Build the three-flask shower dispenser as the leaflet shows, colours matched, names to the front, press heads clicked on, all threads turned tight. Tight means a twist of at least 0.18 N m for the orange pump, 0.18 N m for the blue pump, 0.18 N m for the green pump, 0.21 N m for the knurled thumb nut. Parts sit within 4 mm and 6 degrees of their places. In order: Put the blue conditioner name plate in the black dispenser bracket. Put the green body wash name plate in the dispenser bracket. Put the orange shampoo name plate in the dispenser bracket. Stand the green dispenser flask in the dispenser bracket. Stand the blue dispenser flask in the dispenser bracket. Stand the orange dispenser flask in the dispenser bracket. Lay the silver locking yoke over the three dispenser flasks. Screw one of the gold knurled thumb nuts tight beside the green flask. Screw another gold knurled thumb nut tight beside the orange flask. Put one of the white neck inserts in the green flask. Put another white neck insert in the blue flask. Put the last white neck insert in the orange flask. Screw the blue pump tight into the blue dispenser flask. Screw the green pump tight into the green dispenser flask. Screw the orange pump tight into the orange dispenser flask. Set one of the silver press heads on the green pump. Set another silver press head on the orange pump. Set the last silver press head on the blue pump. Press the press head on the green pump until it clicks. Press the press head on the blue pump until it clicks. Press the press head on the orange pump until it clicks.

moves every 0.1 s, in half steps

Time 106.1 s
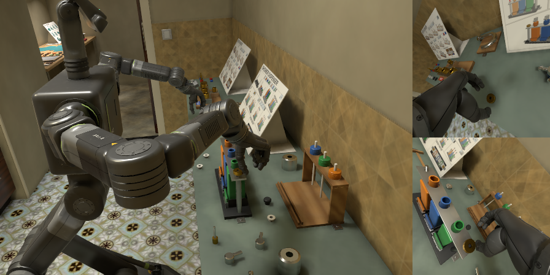C526 R525624451499600500582501557034t511528623i524576625m506577626r490540566l478539560e468572368 L480649642501600500435500424050t515485624i523421625m506420626r490460566l479461560e387579620

R477498494t501491501
R477498502t503490502
R478500508t506489502
R482500516t509491502
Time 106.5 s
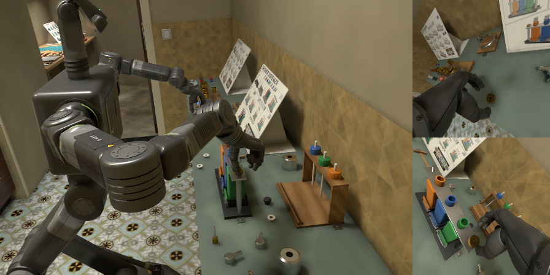C526 R520624451500600500582501557046t506515624i524576625m506577626r490540566l478539560e466572366 L480649642501600500435500424050t515485624i523421625m506420626r490460566l479461560e388579620

R488498521t512496501
R497498523t512501501
R506498521t510506500
R516498515t506509500
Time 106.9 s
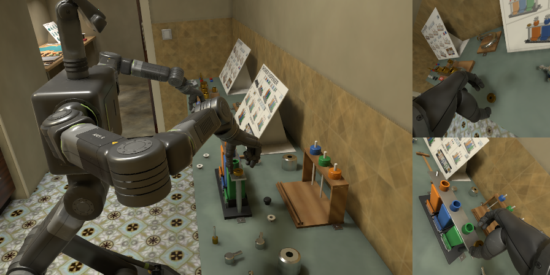C526 R520624456499600500582501557051t520510625i524576625m506577626r490540566l478539560e469572368 L480649642501600500435500424050t515485624i523421625m506420626r490460566l479461560e387579620

R521500509t502509499
R523500498t498509499e508496509
R523500491t495509499e502496501
R521500481t492507499e495494496
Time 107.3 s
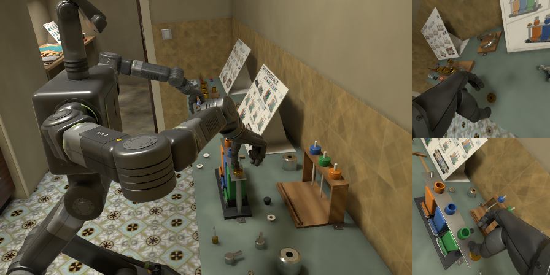C526 R523624457499600500582501557042t526519624i524576625m506577626r490540566l478539560e471571370 L480650643501600500435500424050t515485624i523421625m506420626r490460566l479461560e387579620

R516500474e489498488
R508500468t488499500
R495504468t487494501
R483504476t488489502
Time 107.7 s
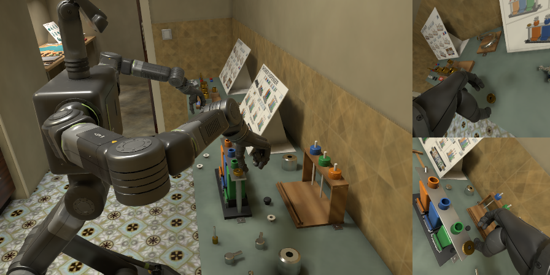C526 R525624451500600500582500557032t514529622i524576625m506577626r490540566l478539560e468571368 L480650642501600500435500424050t515485624i523421625m506420626r490460566l479461560e387579620

R473502489t492486502
R472502500t497485502
R477500509t501489501
R485500516t505494501
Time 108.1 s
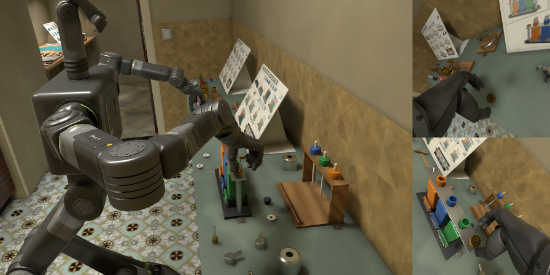C526 R520624451500600500582501557048t506514624i524576625m506577626r490540566l478539560e466572366 L480649642501600500435500424050t515485624i523421625m506420626r490460566l479461560e387579620

R492500519t507498501
R500500518t507502501
R507498516t507506500
R516498513t506509500
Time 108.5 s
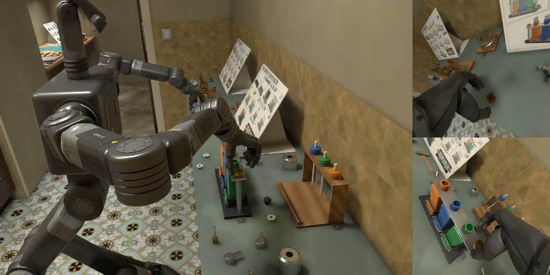C526 R519624456499600500582501557056t514506625i524576625m506577626r490540566l478539560e469571369 L480649642501600500435500424050t515485624i523421625m506420626r490460566l479461560e387579620

R521498509t505512500
R526498500t502515499
R528500491t498517499
R525500482t493515499
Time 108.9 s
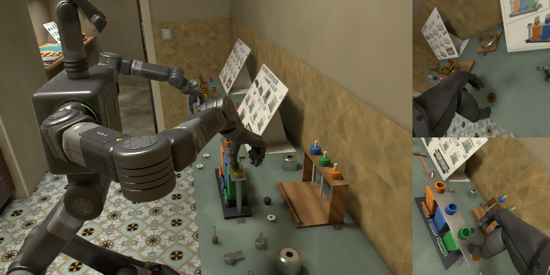C526 R523624457499600500582501557047t526515624i524576625m506577626r490540566l478539560e471571370 L480650643501600500435500424050t515485624i523421625m506420626r490460566l479461560e387579620

R520500472t490513499
R512500466t488508499
R498502467t486499500
R485502477t489493500
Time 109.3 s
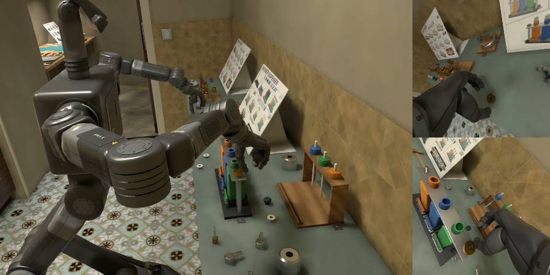C526 R524624452500600500582500557030t515532622i524576625m506577626r490540566l478539560e468572368 L480649642501600500435500424050t515485624i523421625m506420626r490460566l479461560e387579620

R476502488t492489501
R474502497t496486502
R477502507t501484502
R483502515t505486502
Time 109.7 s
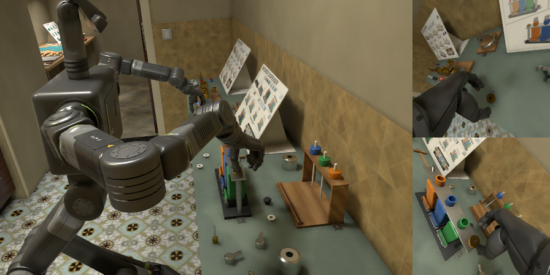C526 R520624451500600500582501557044t503517623i524576625m506577626r490540566l478539560e466572366 L480649642501600500435500424050t515485624i523421625m506420626r490460566l479461560e388579620

R488500521t510491502
R496498520t513497502
R505498519t513503502
R514500514t510508501
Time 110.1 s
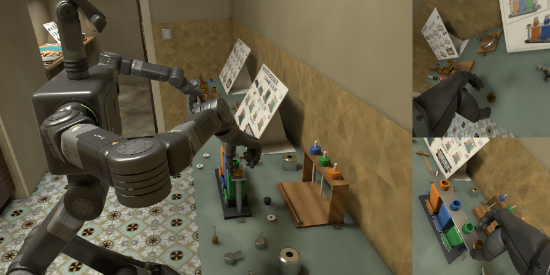C526 R519624456499600500582501557055t516506625i524576625m506577626r490540566l478539560e469572368 L480649642501600500435500424050t515485624i523421625m506420626r490460566l479461560e387579620

R521500509t507511500
R524500499t502512499e508494509
R526498490t498513499e502496501
R524498481t494512499e497500497
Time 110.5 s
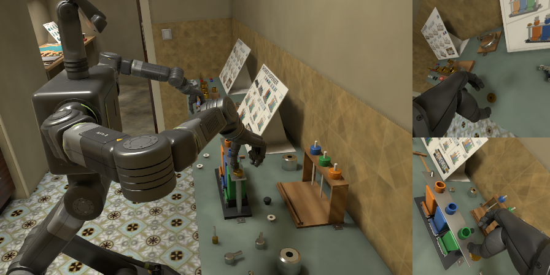C526 R523624457499600500582501557047t526515624i524576625m506577626r490540566l478539560e471571370 L480650643501600500435500424050t515485624i523421625m506420626r490460566l479461560e387579620

R517500473e489502488
R508500468t490504500e484502485
R498502467500500500500t487497501e481500482
R485504475t486491501
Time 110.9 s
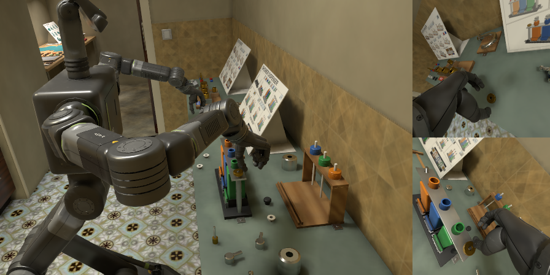C526 R525624453500600500582500557030t521532622i524576625m506577626r490540566l478539560e468572368 L480650643501600500435500424050t515485624i523421625m506420626r490460566l479461560e387579620

R476504485t488486502
R473504496t492481502
R475504505t499480502
R482502509t505483502
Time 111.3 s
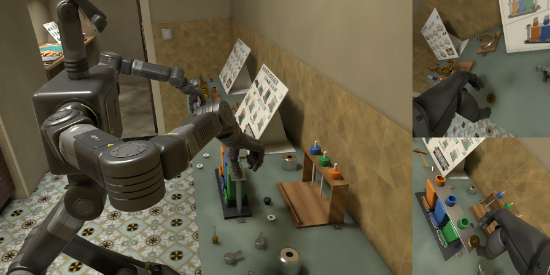C526 R520625451499600500582500557047t505514623i524576625m506577626r490540566l478539560e466572366 L480649642501600500435500424050t515485624i523421625m506420626r490460566l479461560e388579620

Rt509490501
Rt508497501
Rt507501501
Rt505504501
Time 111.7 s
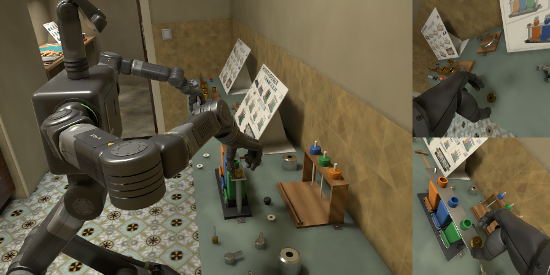C526 R519624452499600500582501557053t514508625i524576625m506577626r490540566l478539560e466572366 L480650642501600500435500424050t515485624i523421625m506420626r490460566l479461560e387579620

Rt504506500
Rt503508500
R501500498t502509500
Rt502509500
Rt502510499
Rt502511499
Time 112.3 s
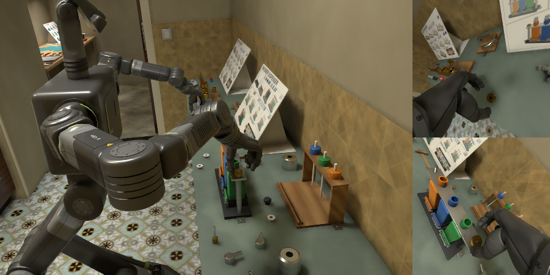C526 R519625452499600500582501557050t516511625i524576625m506577626r490540566l478539560e466572366 L480649642501600500435500424050t515485624i523421625m506420626r490460566l479461560e387579620

Rt501512499
R503498503t501513499
R502498510t501514499
R502498517t501515498
R508498522t502516498
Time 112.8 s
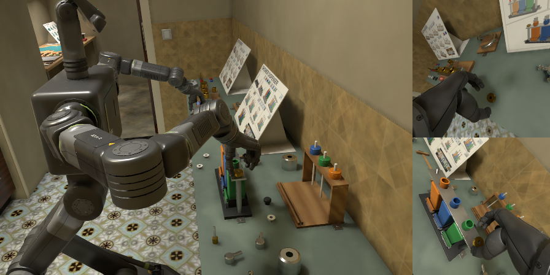C526 R518625454499600500582501557049t516512625i524576625m506577626r490540566l478539560e467572367 L480649642501600500435501424050t515485624i523421625m506420626r490460566l479461560e387579620

R516500518t502517498
R524500512t499517498
R527498501t496514498
R526500493t494507499
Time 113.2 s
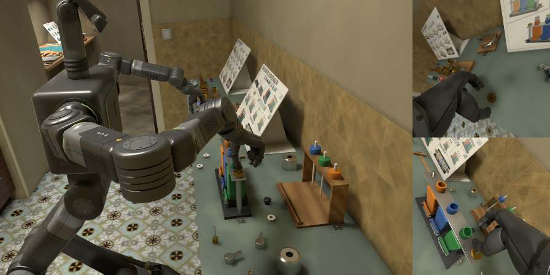C526 R522625457499600500582501557034t519528623i524576625m506577626r490540566l478539560e470572370 L480650643501600500435500424050t515485624i523421625m506420626r490460566l479461560e387579620

R521500486t494500500
R514500480t496495501
R506498477t499490502
R496498476t501489502
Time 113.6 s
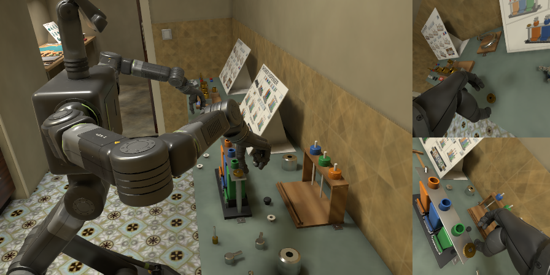C526 R525624453500600500582500557034t514528623i524576625m506577626r490540566l478539560e469572369 L480649642501600500435500424050t515485624i523421625m506420626r490460566l479461560e387579620

R486500479t501487502
R477502487t501486501
R473502496t503485501
R472502506t505486501
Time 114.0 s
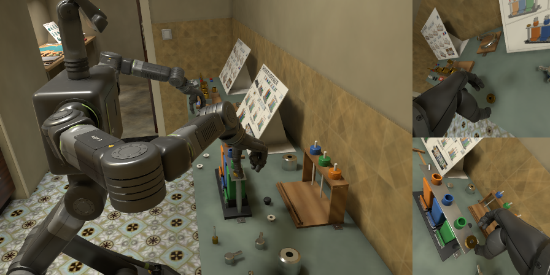C526 R522625450500600500582500557046t510515624i524576625m506577626r490540566l478539560e466572366 L480649642501600500435500424050t515485624i523421625m506420626r490460566l479461560e388579620

R476500517t507491501
R486498530t508496500
R491498534t505501500
R485500521t503505500
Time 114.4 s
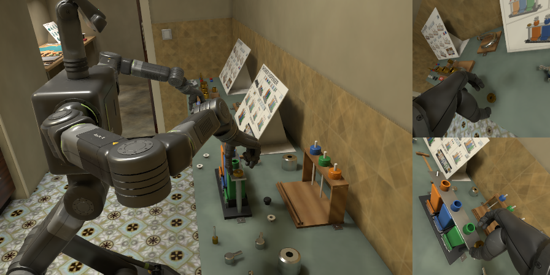C526 R518625456500600500582500557053t518509624i524576625m506577626r490540566l478539560e469572368 L480650643501600500435500424050t515485624i523421625m506420626r490460566l479461560e387579620

R476502501t500507500
R477500468t498507500e470494473
R492498450t497505500
R521498458t497503500
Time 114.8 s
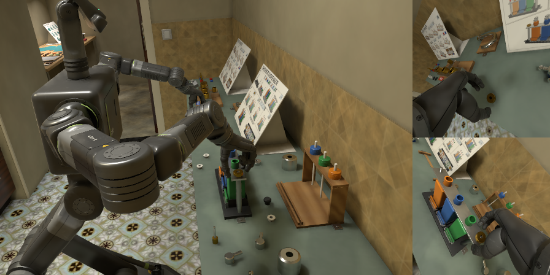C526 R516625450500600500582500557045t516516625i524576625m506577626r490540566l478539560e464572364 L480649642501600500435500424050t515485624i523421625m506420626r490460566l479461560e387579620

R540500479
R542500508
R529500531
R504498539
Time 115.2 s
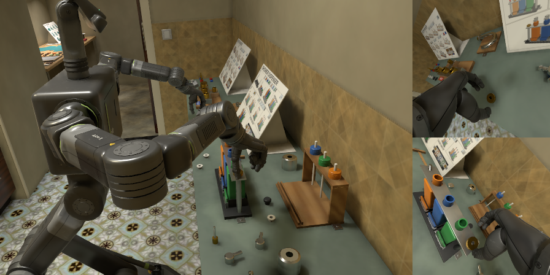C526 R522625451499600500582501557052t510509624i524576625m506577626r490540566l478539560e467572367 L480649642501600500435500424050t515485624i523421625m506420626r490460566l479461560e387579620

R483498540t505509500
R465498531t511515500
R459496513t516519501
R472496477t511520499
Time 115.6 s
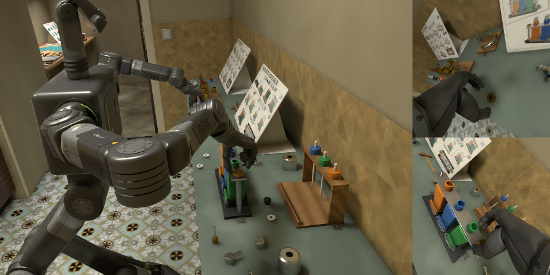C526 R516625456499600500582501557042t517519624i524576625m506577626r490540566l478539560e469572368 L480650643501600500435500424050t515485624i523421625m506420626r490460566l479461560e387579620

R491498451t502504500
R521500455t497497500
R540500476t496494501
R542500508
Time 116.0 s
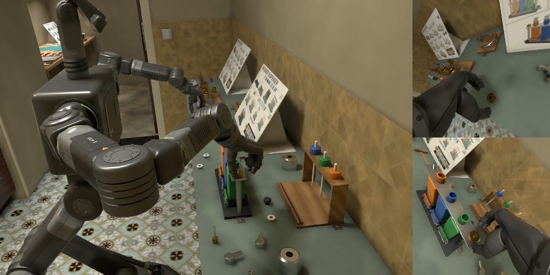C526 R520625449499600500582500557044t516518624i524576625m506577626r490540566l478539560e464573364 L480649642501600500435501424050t515485624i523421625m506420626r490460566l479461560e387579620

R528498533e533488529
R503498541
R483498540t504509500
R465498531t510515500
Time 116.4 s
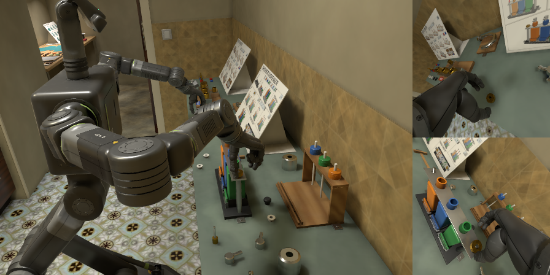C526 R520625455499600500582501557058t505503623i524576625m506577626r490540566l478539560e469571369 L480649642501600500435500424050t515485624i523421625m506420626r490460566l479461560e388579620

R460496514t515519501
R475498483t511520499
R492500460t503505500
R499500460t498497500
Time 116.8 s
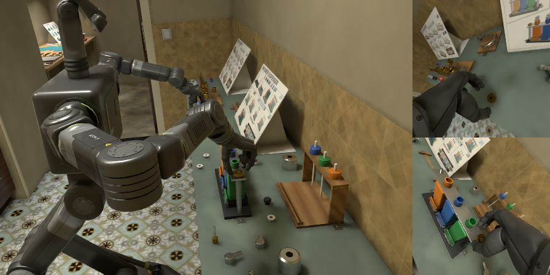C526 R516625453500600500582500557038t519523624i524576625m506577626r490540566l478539560e465572365 L480650643501600500435500424050t515485624i523421625m506420626r490460566l479461560e387579620

R500500474
Rt497496500
R501498498
Rt499499500
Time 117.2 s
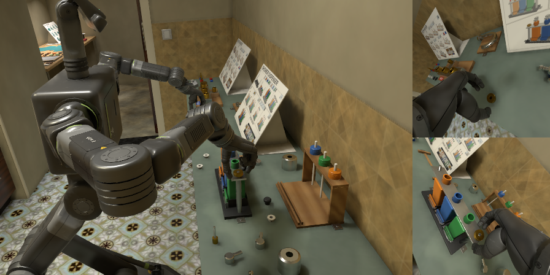C526 R516625450499600500582500557043t515518624i524576625m506577626r490540566l478539560e463572364 L480649642501600500435500424050t515485624i523421625m506420626r490460566l479461560e387579620

hold
R500500497t500503500i500496500m500496500
Rt500504500i500495500m500494500
Rt500504500i500495500
